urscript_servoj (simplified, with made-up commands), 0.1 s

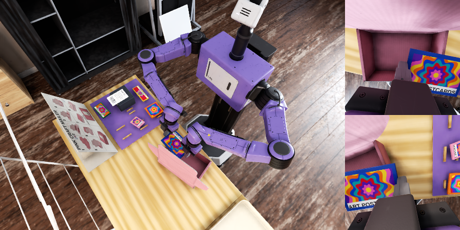R joints 84 24 90 103 -74 -105 111, 479 -15 932, 21 -1 -98, 4 -100 2, 0. L joints 105 46 68 118 -73 -86 100, 473 147 933, 21 2 -98, 5 -100 -1, 0. Torso joints 758. Base. Camera 788 370 2000, -33 -37 -87, -76 65 2
right: servoj([1.4733, 0.4175, 1.5670, 1.8027, -1.2921, -1.8376, 1.9314])
right: rq_move(255)
left: servoj([1.8351, 0.8008, 1.1807, 2.0536, -1.2751, -1.5006, 1.7508])
left: rq_move(255)
set_torso([0.758])
set_base([0.000, 0.000, 0.0000])

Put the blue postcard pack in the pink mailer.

right: servoj([1.4699, 0.4156, 1.5730, 1.8056, -1.2960, -1.8268, 1.9270])
left: servoj([1.8330, 0.8004, 1.1868, 2.0561, -1.2746, -1.4893, 1.7487])
set_base([0.000, 0.000, 0.0182])
